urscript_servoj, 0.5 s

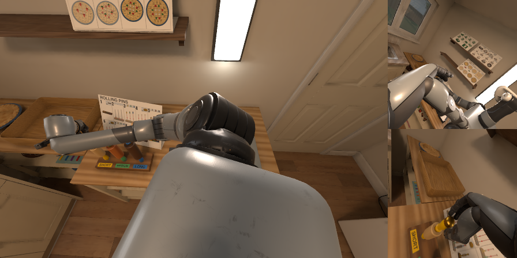R joints 34 28 -35 79 7 -79 69, 680 -240 270, -1 -1 -100, 84 -55 0, 33, tips 16 22 123, 26 71 125, 6 71 125, -13 40 66. L joints 17 60 68 114 -38 102 -105, 168 293 835, -27 -93 -24, -96 28 -1, 96, tips 17 13 122, 29 -106 123, 6 -107 125, -18 -107 121. Torso joints 869. Base. Head -71 54. Camera 73 -70 834, 19 -56 -81, -95 -32 0
servoj([0.5975, 0.4893, -0.6051, 1.3815, 0.1272, -1.3859, 1.2061]) # right
rq_move(167) # right
set_thumb([0.016, 0.022, 0.123]) # right
set_index([0.026, 0.071, 0.125]) # right
set_middle([0.006, 0.071, 0.125]) # right
set_ring([-0.013, 0.040, 0.066]) # right
servoj([0.2882, 1.0464, 1.1836, 1.9867, -0.6699, 1.7803, -1.8253]) # left
rq_move(0) # left
set_thumb([0.017, 0.013, 0.122]) # left
set_index([0.029, -0.106, 0.123]) # left
set_middle([0.006, -0.107, 0.125]) # left
set_ring([-0.018, -0.107, 0.121]) # left
set_torso([0.869])
set_base([0.000, 0.000, 0.0000])
set_head([-1.2466, 0.9417])

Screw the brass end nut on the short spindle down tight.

servoj([0.6012, 0.7412, -0.5997, 1.4399, 0.8832, -0.9574, 0.0766]) # right
set_thumb([0.017, 0.022, 0.123]) # right
set_index([0.025, 0.071, 0.125]) # right
set_ring([-0.013, 0.040, 0.067]) # right
servoj([0.2877, 1.0455, 1.1828, 1.9846, -0.6713, 1.7821, -1.8275]) # left
set_base([0.000, 0.000, 0.0005])
set_head([-1.2447, 0.9405])
